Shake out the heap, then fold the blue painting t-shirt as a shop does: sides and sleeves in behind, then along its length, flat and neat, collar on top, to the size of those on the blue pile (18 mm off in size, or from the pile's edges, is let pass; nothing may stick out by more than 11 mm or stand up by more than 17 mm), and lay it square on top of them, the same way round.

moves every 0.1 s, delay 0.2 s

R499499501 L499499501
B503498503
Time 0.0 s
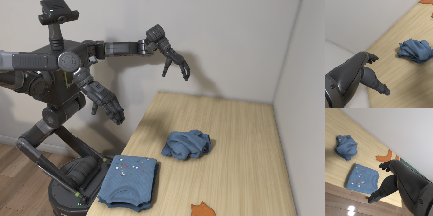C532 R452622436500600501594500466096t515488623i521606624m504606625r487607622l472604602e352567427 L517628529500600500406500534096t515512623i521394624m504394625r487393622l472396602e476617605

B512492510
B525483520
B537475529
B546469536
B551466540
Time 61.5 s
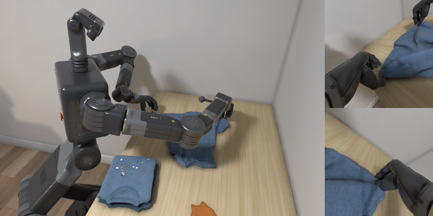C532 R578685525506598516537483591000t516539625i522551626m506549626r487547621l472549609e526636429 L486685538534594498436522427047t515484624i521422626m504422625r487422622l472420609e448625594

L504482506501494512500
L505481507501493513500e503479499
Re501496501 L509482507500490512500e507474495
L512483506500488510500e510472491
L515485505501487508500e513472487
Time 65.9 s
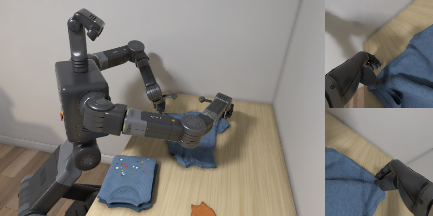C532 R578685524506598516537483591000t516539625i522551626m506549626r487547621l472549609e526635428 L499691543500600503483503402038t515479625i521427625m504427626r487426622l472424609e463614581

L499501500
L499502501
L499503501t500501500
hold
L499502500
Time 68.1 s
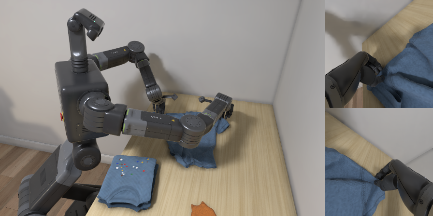C532 R578685524506598516537483591000t516539625i522551626m506549626r487547621l472549609e526635429 L499692543501600503482503402009t514470625i521445626m504448626r487444622l472443609e463615581

Lt501493500i500506499r500505500l500506500
Lt500494500i500505499r500506500
Lt500497499i500501499
Lt502481493i499510496m501506497
Lt504467486i498517493m501510495
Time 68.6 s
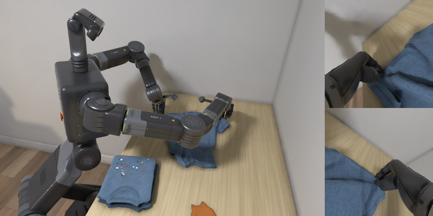C532 R578685524506598516537483591000t516539625i522551626m506549626r487547621l472549609e526635429 L499692543501600503482503402000t515466625i521450626m504452626r487451622l472450610e463615581

Lt506460480i498520490m501512493
hold
Lt505460480m502510494
hold
L499502500
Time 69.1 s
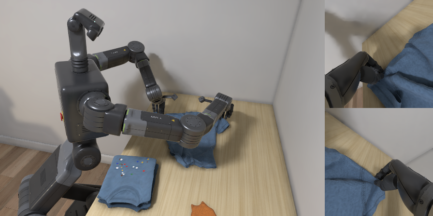C532 R578685524506598516537483591000t516539625i522551626m506549626r487547621l472549609e526635429 L499692543501600503482503402000t515464625i521451625m504453626r487453622l472451609e463615581

hold
hold
hold
L499501501
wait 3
L498502500
hold
hold
R500493501501500499500 L498494499500502498500
R501487503503500498500 L498486497500503497500
R503478504505500498500 L497474494499505494500
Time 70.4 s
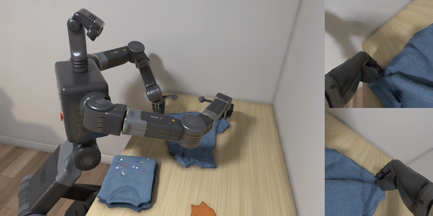C532 R578685525507598516537482591000t516539625i522551626m506549626r487547621l472549609e526635428 L499692543501600503482504402000t515464625i521451625m504453626r487453622l472451609e463614581

R503473504506500497500 L496466492499507493500
R504468505508500496500 L497459490499509491500e492474505
R504466505509500496500 L497456489499510491500e491472504
R505464503509499496500 L497455488499511490500e489473506
R505464501509500496500 L497456488499510491500e489475505
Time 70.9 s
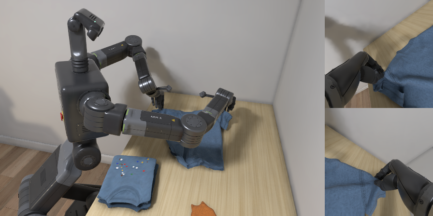C532 R581673527511596526536471589000t516539625i522551626m506549626r487547621l472549609e526633427 L499677539513599501471505404000t515464625i521451625m504453626r487453622l472451609e460607583

R504464500509500497500 L497458488499509491500e490476503
R503463499508500497500 L498457487498508492500e489478503
R503463497507500497500 L498459487498507494500e490479501
R503463496506500497500 L498459487497505495500e490477498
R503463496506500498500 L499459486497504496500e488469496
